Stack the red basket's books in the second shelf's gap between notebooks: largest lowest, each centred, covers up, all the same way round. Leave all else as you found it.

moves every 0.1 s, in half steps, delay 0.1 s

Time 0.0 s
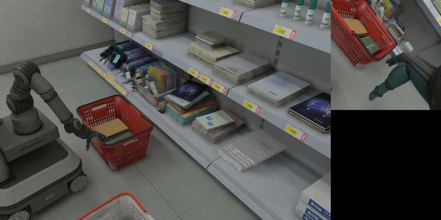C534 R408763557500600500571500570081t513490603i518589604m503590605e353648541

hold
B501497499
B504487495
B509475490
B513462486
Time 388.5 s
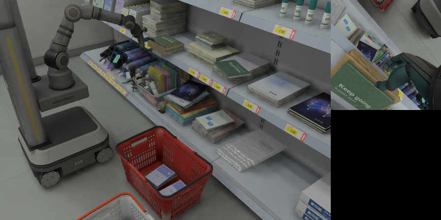C534 R477676698576537554470593479040t512513604i518566605m503565605e374620662

R472384472489500514500
R474380473488500516500
R478392475489500514500
R482408480490500513500
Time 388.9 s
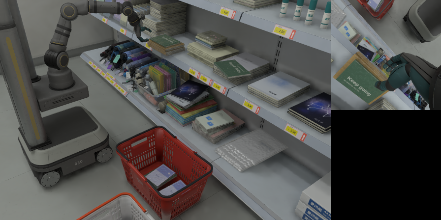C534 R473658694573546551463589473040t512513604i518566605m503565605e372617659

R488434486
R493462491497500505500
hold
hold
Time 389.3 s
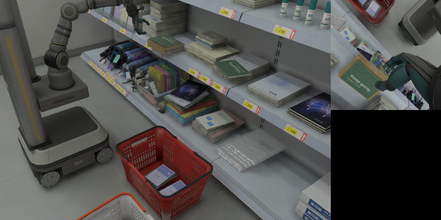C534 R471650692571550550459587471040t512513604i518566605m503565605e373618659

hold
hold
R507504465500504500500t500504500i500497500m500497500
R512508428500506500500t500503500i500498500m500499500
R518510395501508498500t501510499i500494500m500498500
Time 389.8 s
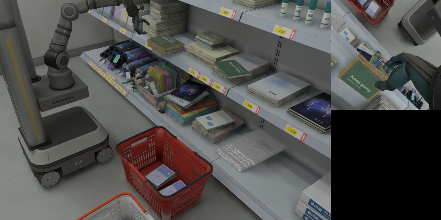C534 R472651688571550549459587472036t513515604i518564605m503564605e373617658

R522512380501508498500t500501500i500500501m500500501
R522514369501510498500t500507499i500495500m500497500
R523516363501510498500t500498500i500499500m500498500
R523516358501512498500
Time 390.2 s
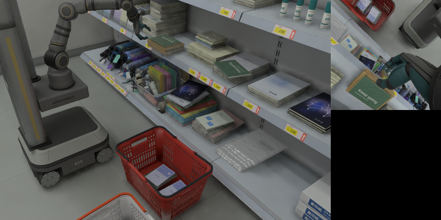C534 R476653665575549546458587475028t513520604i518560605m503562605e373615652

R524516354501512498500t500496501i500501500
R525516352499512497500i500501500
R525518352499510497500
R524516354499510497500
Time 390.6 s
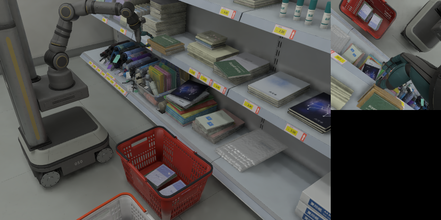C534 R480656642578548541458588477032t513517605i518561605m503562605e376615648

R524516354501512498500
R524516354501512498500
R525516355501512498500
R525516355502512497500
